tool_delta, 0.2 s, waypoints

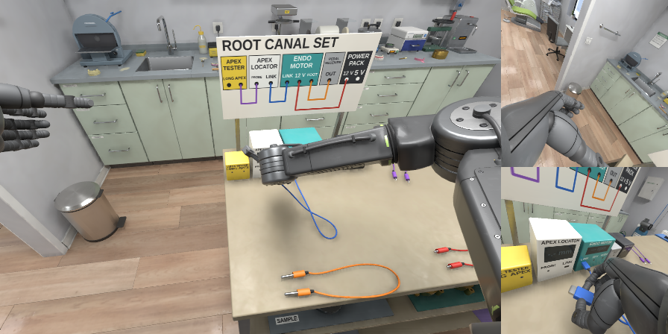R 63 454 461, -28 92 27, 70 1 71, 5, tips 14 25 90, 16 49 92, 6 38 52, -9 35 47, -18 35 42. L -256 143 276, 35 47 81, 92 -32 -21, 81, tips 13 10 103, 18 -89 104, 3 -89 105, -11 -90 102, -24 -88 86. Base. Head -7 41. Camera 553, 0 66 75, 100 0 0

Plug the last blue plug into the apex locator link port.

R511541507484500536495t502518490i504483488m500500500r500500500l501499500 L500500500 B500500500
